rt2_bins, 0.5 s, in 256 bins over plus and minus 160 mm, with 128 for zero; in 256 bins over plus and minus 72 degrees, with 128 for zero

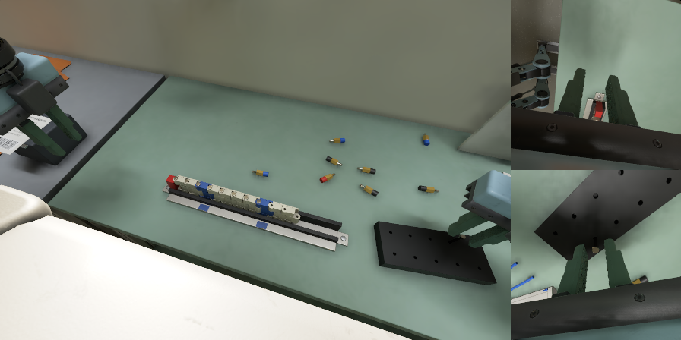R 422 -284 62, 1 1 -100, 35 94 1, 22. L 340 409 156, 0 0 -100, 100 -1 0, 26. Base. Head 17 54. Camera 190 21 433, 56 17 -81, 30 -95 0

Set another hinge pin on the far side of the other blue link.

0 128 128 127 128 128 128 255 128 128 128 128 128 128 194 128 128 128 128 128
